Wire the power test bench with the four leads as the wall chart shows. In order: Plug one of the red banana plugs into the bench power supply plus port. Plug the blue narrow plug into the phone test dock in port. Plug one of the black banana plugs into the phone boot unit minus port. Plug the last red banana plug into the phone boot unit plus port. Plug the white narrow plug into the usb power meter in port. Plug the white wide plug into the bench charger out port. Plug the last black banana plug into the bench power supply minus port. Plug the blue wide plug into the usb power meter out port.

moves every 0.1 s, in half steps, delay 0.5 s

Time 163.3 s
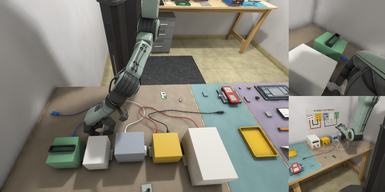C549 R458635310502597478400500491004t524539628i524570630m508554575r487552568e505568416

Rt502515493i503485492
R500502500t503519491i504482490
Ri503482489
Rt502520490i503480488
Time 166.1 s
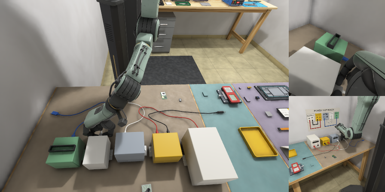C549 R458635307501597478400500497003t520540628i525570631m508554575r487552568e505567412

R498502507500500500500t502514493i502485491m500501499
Rt502513494i502486492
Rt502515492i503484490
Rt501513494i501486492
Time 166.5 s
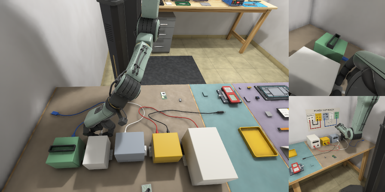C549 R458635308501597477400500497003t521540628i525570631m508554575r487552568e505567413

Rt502516492i503484490m500499501
Rt502518491i504482489
R500500503t502520489i502480487
R502500496
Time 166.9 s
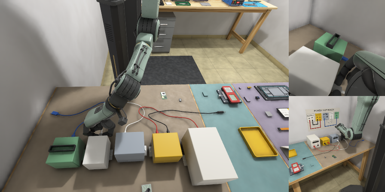C549 R457635308501597477400500496003t522540629i525570632m508555575r487552567e505568413

R502500496
R503500494t504518491i503482488
R503500494t504519490i503480487
Rt504518491i503482489
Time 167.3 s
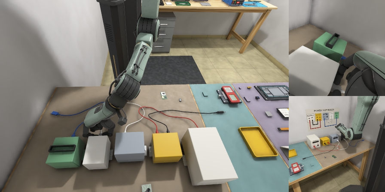C549 R457635308501597477400500497002t522540628i530569631m508554575r487552567e505568413

R501500499t502508496i502491495
R500500500t500499500i499500500
R500500503
Rt500499500i500501500
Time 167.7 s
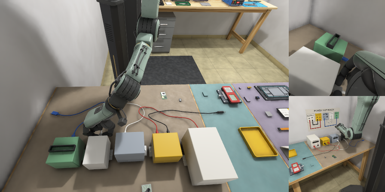C549 R457635308501597477400500497003t520540628i525570632m508554575r487552567e505567412

Rt500499500
Rt500498500i500502500
Rt500493502i499506499m500499502r500499502
Rt502494500i499509498m500499507r500497507
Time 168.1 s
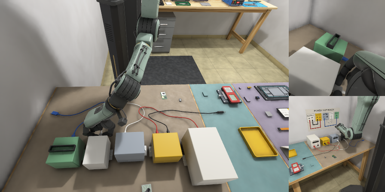C549 R457635307501597477400500497003t520540628i525570632m508554575r487552567e505567413

Rt502497500i499505499m500498509r500497508
Rt502501500m500499509r500498508
Rt501502500i500499500m500500507r500499506
R498500504t501502500i500499500m500501504
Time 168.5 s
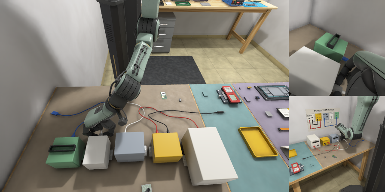C549 R458635308501597477400500497006t520538628i525572632m508554575r487552567e505567413

Rm500501502r500500502
R498500504
Rm500500501
hold
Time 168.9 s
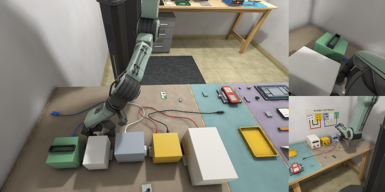C549 R458635308501597477400500497014t521532629i523579631m508551585r487549575e505567413

R498496504
R500486508
R504474513
R513458520
R531450528500498500500i500499500
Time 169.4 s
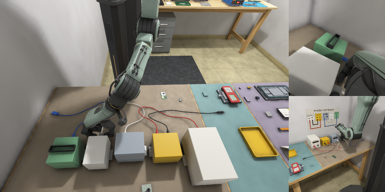C549 R457635308501597477400500497012t522535629i523578631m508552589r487548579e505567413

R562458529500492500500t500502499i500497499m500500499r500500499
R588472531500486500500t499500500i500499500m500501500r500500501
R599482528500476500500t499500500m500500501r500500501
R601490527501466499500m500500501
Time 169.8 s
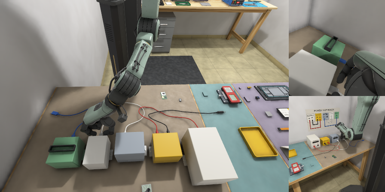C549 R458630309501597477400500497012t522535629i523578631m508552590r487548579e505568415

R601494527500462497500
R602494525499462499500t501500500
R602496525499462499500
R604498524500462497500
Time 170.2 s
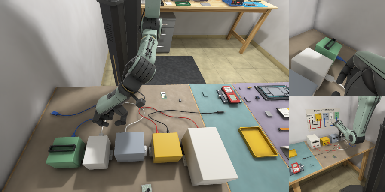C549 R473622315502597477401500489010t522535629i523577630m508553589r487548579e509570424

R602498525500464497500
R602498525500464497500
R604500527500462497500
R604500527499462499500
